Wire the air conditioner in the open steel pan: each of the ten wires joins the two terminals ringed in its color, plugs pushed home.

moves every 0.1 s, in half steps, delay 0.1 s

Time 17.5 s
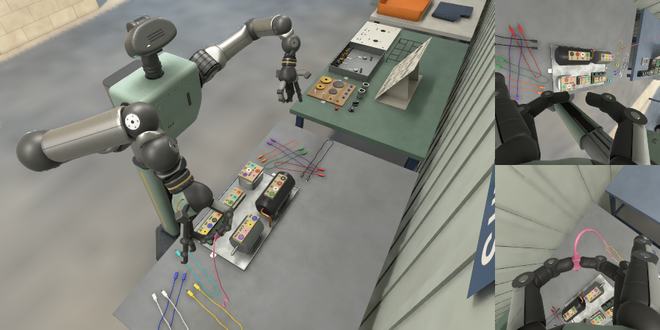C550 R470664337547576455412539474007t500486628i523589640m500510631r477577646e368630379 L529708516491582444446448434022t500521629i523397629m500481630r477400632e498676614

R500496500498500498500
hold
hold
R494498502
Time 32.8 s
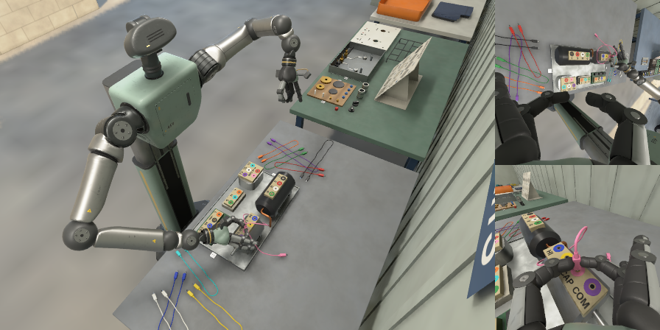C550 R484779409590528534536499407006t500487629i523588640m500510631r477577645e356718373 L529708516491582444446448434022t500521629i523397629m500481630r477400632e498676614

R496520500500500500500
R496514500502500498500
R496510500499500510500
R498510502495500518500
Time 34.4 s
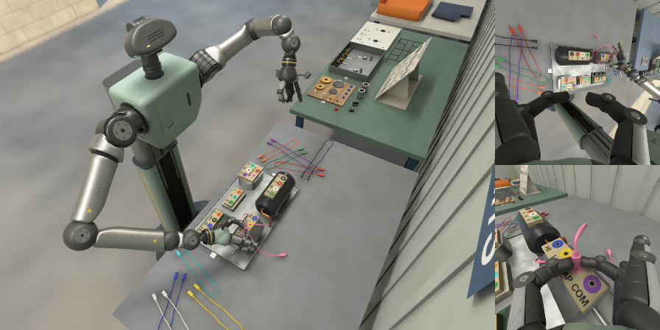C550 R484781409588533534536499407006t500486629i523587641m500510631r477577645e356718372 L529708516491582444446448434022t500521629i523397629m500481630r477400632e498676614

Rt500514491i500503498m500477484
R500498496500500498500t500517488m500475480r500501500
R498498498500500494500t500521484i500506496m500469472r500501499
R496500502502500492500t500517488i500504498m500474480
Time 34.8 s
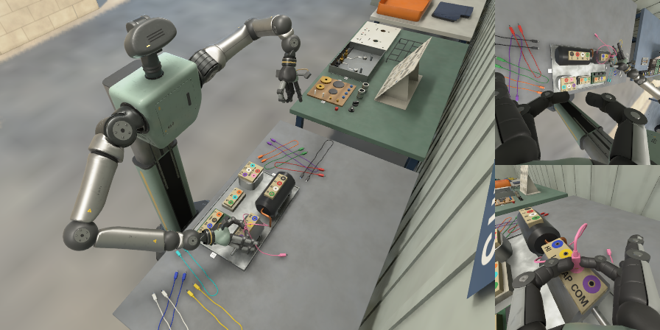C550 R484781409588532534536499407006t500486629i523584643m500510631r477578646e356718373 L529708516491582444446448434022t500521629i523397629m500481630r477400632e498676614

R496500502502500494500t500506497i500501500m500490495r500499500
Rt500499500i500499501m500499500r500500501
Rm500501500
Rt500499500
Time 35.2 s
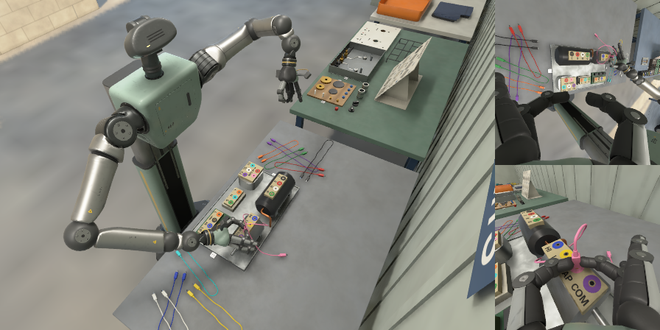C550 R484781409590528534536499407007t500486629i523585642m500510631r477578645e356719373 L529708516491582444446448434022t500521629i523397629m500481630r477400632e498676614

Rt500499500m500500499r500499500
Rt500497500i500504498m500503499r500504498
R498498502t500495500m500505499
Rm500505500r500504498
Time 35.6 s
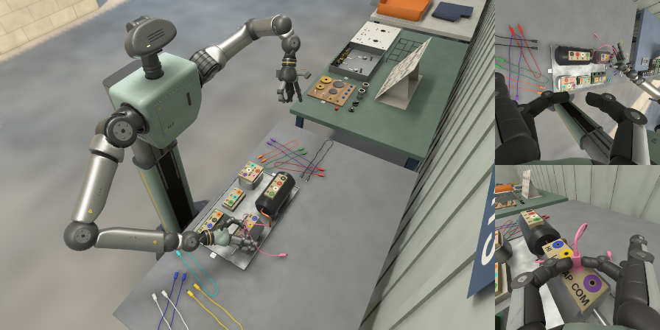C550 R484782409589529534536499407014t500483629i523586642m500514631r477581645e356719373 L529708516491582444446448434022t500521629i523397629m500481630r477400632e498676614

Rt500498500i500506496m500503500r500507496
R500494500t500501500i500510493m500501500r500511493
R502470502i500507495r500512492
R502450502i500510492m500499500r500512492
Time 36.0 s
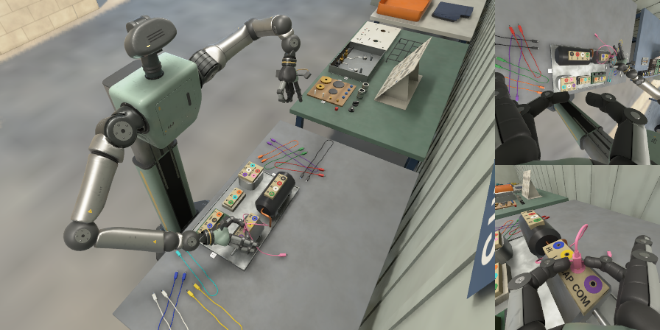C550 R484779409589528535536499407018t500481629i523593638m500517631r477590639e355718373 L529708516491582444446448434022t500521629i523397629m500481630r477400632e498676614

R500462500r500511491
Ri500508493r500508493
Ri500507494r500504496
Rt500502500i500507494m500498500r500504496
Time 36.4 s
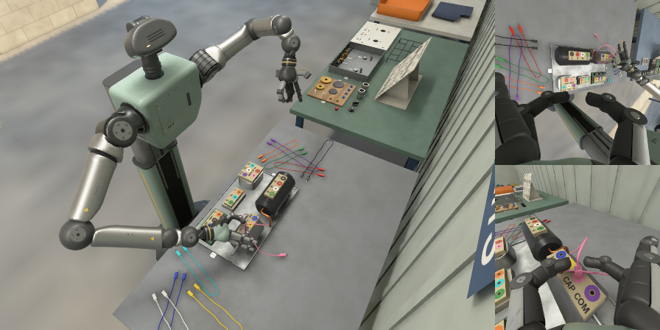C550 R484774409589529534536499407017t500482629i523597634m500516631r477598633e354716372 L529708516491582444446448434022t500521629i523397629m500481630r477400632e498676614

Rt500505500i500506495m500495500
R498498502m500495500
Rt500504500m500495500
Rt500504500m500495500
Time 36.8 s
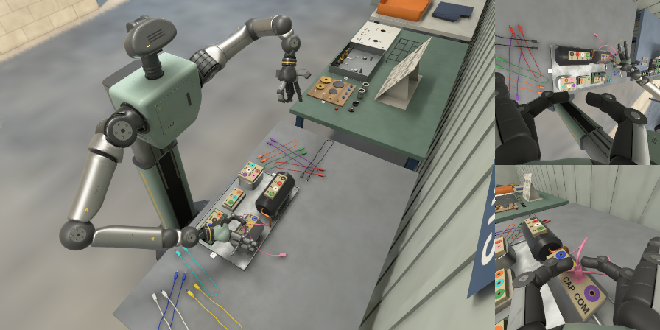C550 R484774409589529534536499407009t500486629i523602630m500512631r477598633e354716372 L529708516491582444446448434022t500521629i523397629m500481630r477400632e498676614

Rt500504500m500495500
Rt500504500m500495500
Rt500504500m500495500
R498500500t500505499m500494499
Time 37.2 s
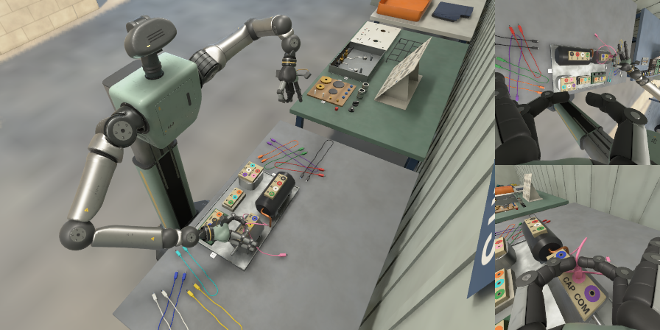C550 R484774409589529534536499407000t500489630i523602629m500507631r477598633e354716372 L529708516491582444446448434022t500521629i523397629m500481630r477400632e498676614

R498504500t500505499m500494499
R498508500t500501499m500498499
R498512500t500509493i500498501m500485489r500503497
R496518500t500518486i500496504m500473477r500501500
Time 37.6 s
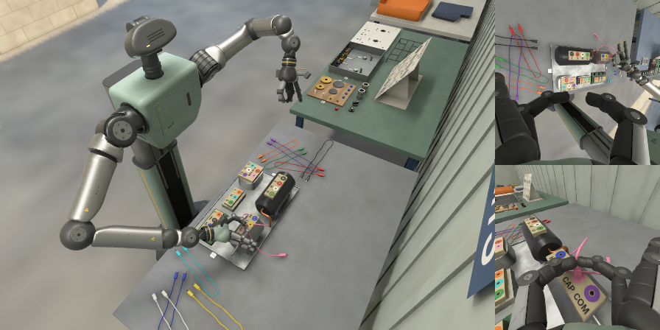C550 R484775409590528534536499407000t500490630i523602629m500506632r477598633e354716372 L529708516491582444446448434022t500521629i523397629m500481630r477400632e498676614

R496522500t500522481i500494505m500468468r500497502
R496526500t500520483i500494505m500470471r500495504
R494530500t500520484i500494505m500470472r500494505
R494530500t500519485i500494505r500493505
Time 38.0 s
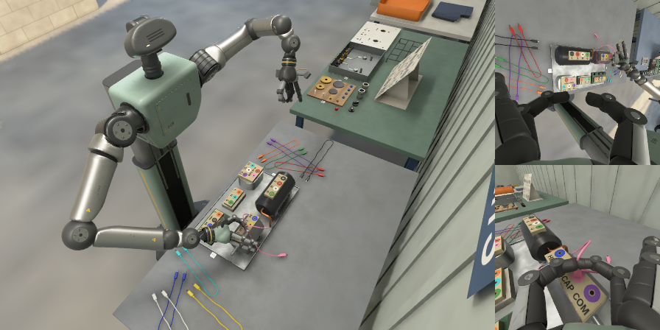C550 R485777409590527535536498407000t500493627i523596635m500503629r477595636e355718373 L529708516491582444446448434022t500521629i523397629m500481630r477400632e498676614

Ri500493505r500495503
Ri500495503r500497502
Ri500497502r500496502
R490528499i500497502r500495503
